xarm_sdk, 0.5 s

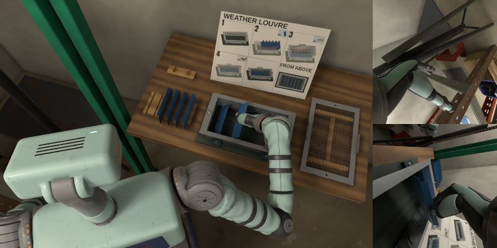R 286 -496 970, 52 -25 -82, 55 83 10, 0, tips 13 34 104, 18 42 105, 4 44 104. L 342 206 738, -46 74 -49, -87 -27 40, 81, tips 13 10 103, 18 -89 104, 3 -90 105. Base. Camera -167 -179 1968, 44 -9 -89, -28 -96 -5
right.set_servo_cartesian([286.4, -495.6, 969.6, 172.9, 34.7, 142.2])
right.set_gripper_position(0)
right.move_thumb(13.0, 34.4, 103.9)
right.move_index(18.0, 42.4, 105.2)
right.move_middle(4.1, 43.9, 104.2)
left.set_servo_cartesian([342.0, 206.1, 738.3, 140.5, 50.6, -105.3])
left.set_gripper_position(850)
left.move_thumb(12.7, 10.3, 103.3)
left.move_index(17.8, -89.0, 104.3)
left.move_middle(3.4, -89.5, 105.2)
base.move(0.0, 0.0, 0.0)

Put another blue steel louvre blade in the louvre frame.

right.set_servo_cartesian([297.7, -479.3, 942.2, 172.9, 34.8, 142.4])
right.set_gripper_position(3)
right.move_thumb(18.3, 63.1, 87.9)
right.move_index(15.4, 22.3, 94.1)
right.move_middle(3.9, 36.2, 99.2)
left.set_servo_cartesian([341.9, 206.1, 738.3, 140.5, 50.6, -105.3])
left.move_thumb(12.7, 10.2, 103.3)
left.move_middle(3.4, -89.4, 105.3)
base.move(0.1, 0.1, 0.0)
